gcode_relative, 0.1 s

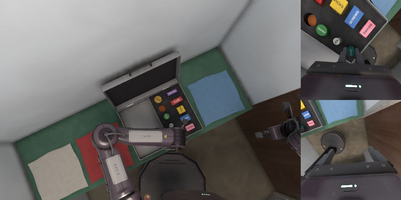R 388 -329 1134, 0 0 -100, 26 -97 0, 110. L 377 38 882, 18 -11 -98, -50 -86 0, 24. Base. Camera 335 175 2110, 18 0 -98, 2 -100 0

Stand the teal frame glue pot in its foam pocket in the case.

T2 G91 G1 X0.0 Y0.0 Z0.0 A0.0 B0.0 C0.0 S20.5
